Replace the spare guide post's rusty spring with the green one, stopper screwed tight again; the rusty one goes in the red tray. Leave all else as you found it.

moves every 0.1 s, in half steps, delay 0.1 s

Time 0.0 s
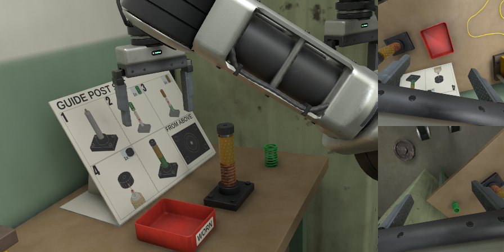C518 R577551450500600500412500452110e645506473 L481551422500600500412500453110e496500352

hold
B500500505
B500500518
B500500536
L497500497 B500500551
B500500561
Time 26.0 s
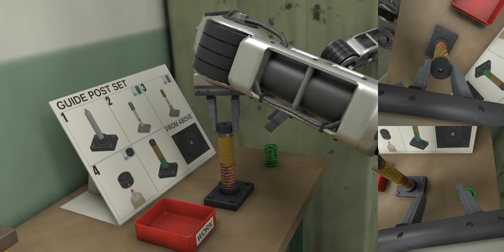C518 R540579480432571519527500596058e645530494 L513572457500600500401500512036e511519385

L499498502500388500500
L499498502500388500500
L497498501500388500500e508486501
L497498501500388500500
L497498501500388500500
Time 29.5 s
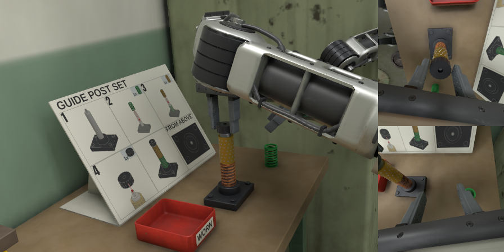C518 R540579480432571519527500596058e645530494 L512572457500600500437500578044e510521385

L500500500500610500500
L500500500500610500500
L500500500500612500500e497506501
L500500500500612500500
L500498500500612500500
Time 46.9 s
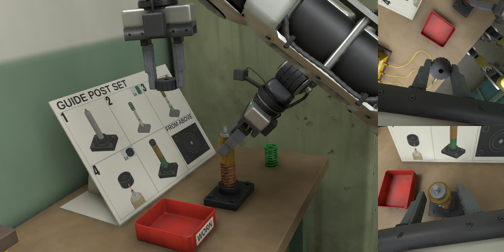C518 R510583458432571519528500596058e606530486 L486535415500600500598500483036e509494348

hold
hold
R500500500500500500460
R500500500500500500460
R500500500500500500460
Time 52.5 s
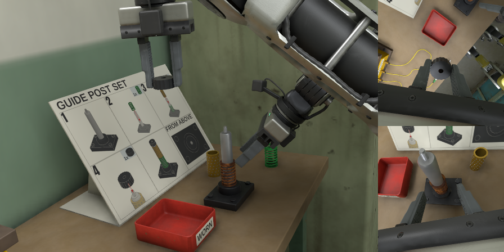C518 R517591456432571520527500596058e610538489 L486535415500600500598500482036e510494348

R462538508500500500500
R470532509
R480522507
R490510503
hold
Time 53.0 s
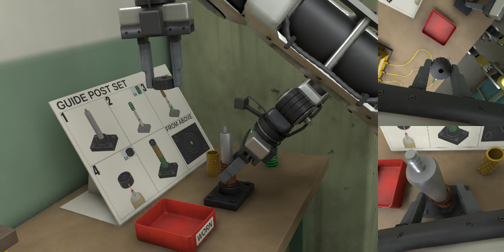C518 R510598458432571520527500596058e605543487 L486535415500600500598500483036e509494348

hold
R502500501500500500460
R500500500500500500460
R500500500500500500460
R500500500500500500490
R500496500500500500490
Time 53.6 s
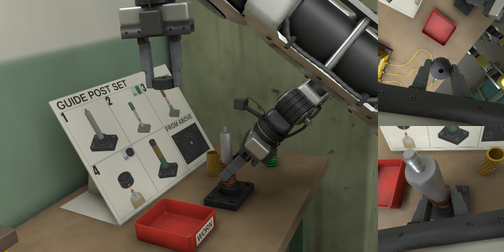C518 R510598458432571520527500596032e605543487 L486535415500600500598500483036e509494348

R500478500500500500490
R500456500e506472502
R500432500e506454500
R500412500e509446499
R501402498e512444498
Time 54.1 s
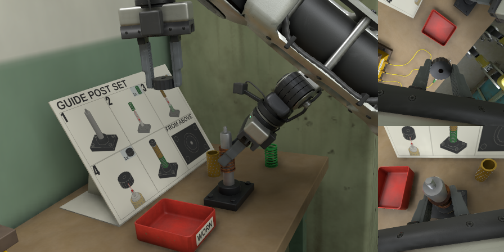C518 R510587458432571520527500596032e606538487 L486535415500600500598500483036e509494348

R501398498e510448496
R497398497e506450492
R491406490500498500500e499454487
R469440464500488500500e475468477
R445480439500480500500
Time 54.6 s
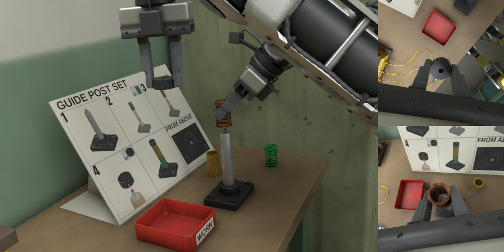C518 R509561456432571518526500597032e607524485 L486535415500600500598500483036e509494348

R434514428500476500500
R434534428499476502500
R439548434499478502500
R444560436500480500500
R449566440500480500500
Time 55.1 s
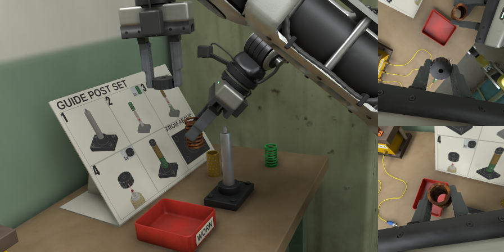C518 R492568437430571503505500600032e592527476 L486535415500600500598500483036e510494348

R451570445501482503500
R462576456501486503500
R472576467499490502500e472540473
R485564483500494500500
R495546496
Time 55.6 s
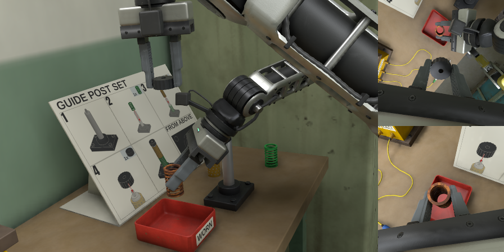C518 R481587425430571494492500600032e581538467 L486535415500600500598500482036e510494348

R502524501
R502508501
hold
R500500500
R500502500
R500518500
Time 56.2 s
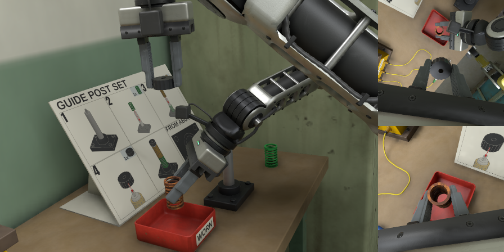C518 R481591425430571494491500600032e580542466 L486535415500600500598500483036e509494348

R501538498
R501552498
R500556500
R500546500
R500532500
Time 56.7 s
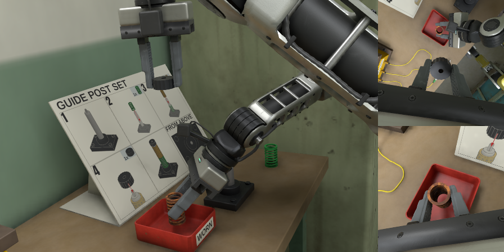C518 R481602425430571494491500600032e580548465 L486535415500600500598500483036e509494348

R501516498
hold
hold
hold
R499502502500500500517
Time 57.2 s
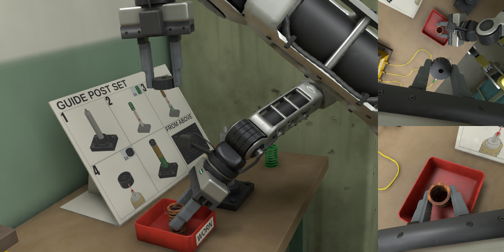C518 R481606425430571494491500600032e579550465 L486535415500600500598500483036e509494348

hold
hold
hold
R509490499
R523476501
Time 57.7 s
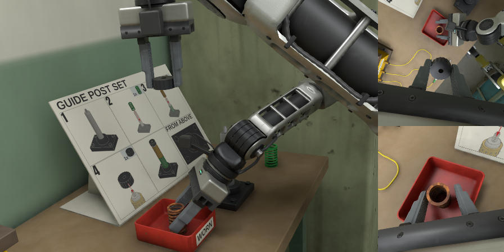C518 R481606425430571494491500600049e579551465 L486535415500600500598500483036e509494348

R543458505
R562444508e535456547
R577448512498502499500
R591468516498506499500
R598486525500510500500
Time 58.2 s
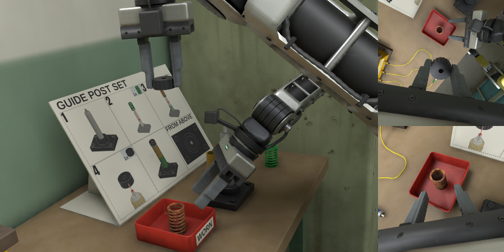C518 R499594427429571495493500600049e591542478 L486535415500600500598500483036e509494348

R599496534500512500500
R595500548501512498500e574492547
R588504560501512498500e582494547
R579504571500514500500e588496543
R574504578498514499500
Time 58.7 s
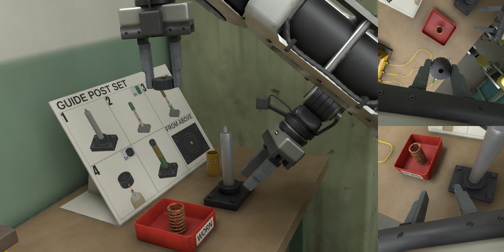C518 R522593439429570503503500600049e607541488 L486535415500600500598500482036e510494348

R573502580499514497500
R572504582501514498500
R571502581500514500500e608494516
R571502581500514500500 Le502502501
R564500587500514500500
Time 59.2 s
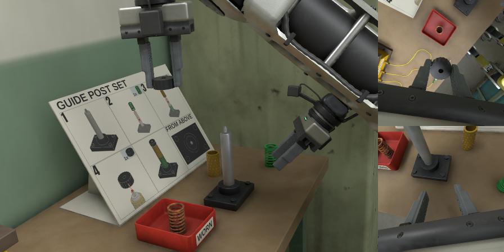C518 R543594463430570513518500598049e641541495 L486535415500600500598500483036e509493348

R553502593501514498500
R538500598501512498500
R524502599500512500500e557492489
R515500586500510500500
R509500562500506500500
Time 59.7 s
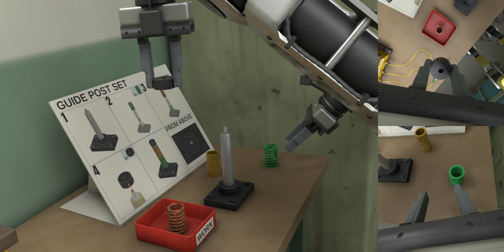C518 R553594486432571520528500596049e658541493 L486535415500600500598500483036e510494348

R505500536500504500500
R502500516
hold
hold
R485516505500500500508
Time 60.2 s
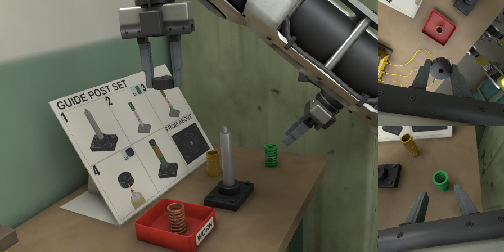C518 R554594493432571521530500595049e661541492 L486535415500600500598500483036e510494348

R469534511
R460544514
R458544513
R463540511
R470532509
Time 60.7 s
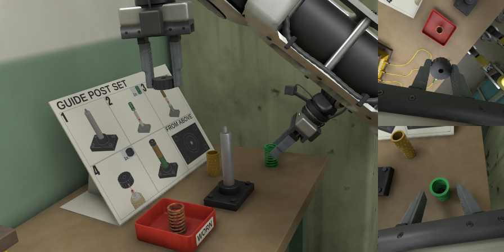C518 R545604496433571521530500595057e652544494 L486535415500600500598500483036e510494348

R483516504
hold
R500500500
hold
R500500500500500500460
R500500500500500500460
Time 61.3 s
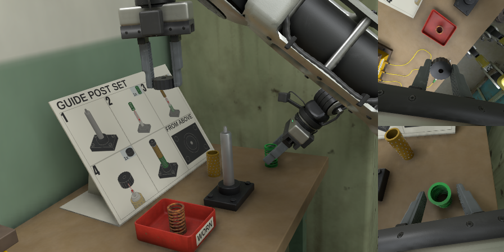C518 R542607497432571521530500595057e647546495 L486535415500600500598500483036e510494348

R500500500500500500460
R500500500500500500490
R500496500500500500490
R502480501500500500490e502484501
R500458500e505470498
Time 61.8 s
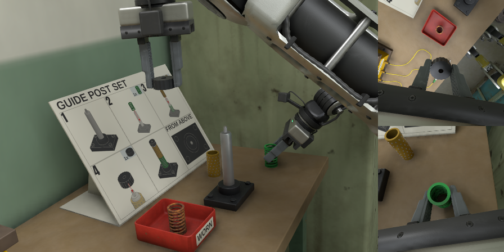C518 R542607497432571521530500595033e647546495 L486535415500600500598500483036e510494348

R497432497
R491416490
R479416472
R464424455
R454432442
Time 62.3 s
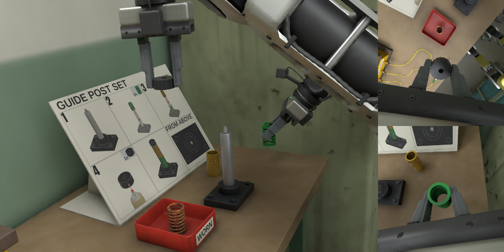C518 R540589494432571521530500595033e647537495 L486535415500600500598500483036e510494348

R450440438500498500500e435464495
R449444436e433458490
R447442435
R447444433500498500500
R449444434
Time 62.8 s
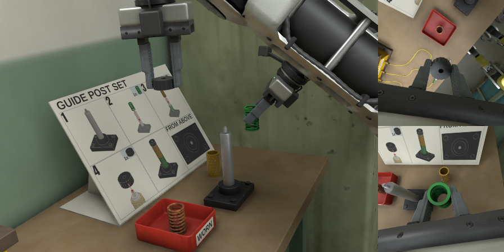C518 R526572478432571520529500596033e630528493 L486535415500600500598500483036e510494348

R449444436
R450446438502498501500
R456464445e445470471
R466488456
R482510475
